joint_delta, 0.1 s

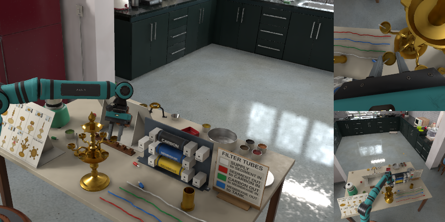R joints 19 11 85 -25 100 -58, 644 -304 248, -39 -31 -87, -61 79 -1, 35. Base. Camera -71 -1615 1173, 54 70 -46, 81 -59 5

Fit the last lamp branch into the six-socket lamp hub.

R499500507501494504466 B500500500
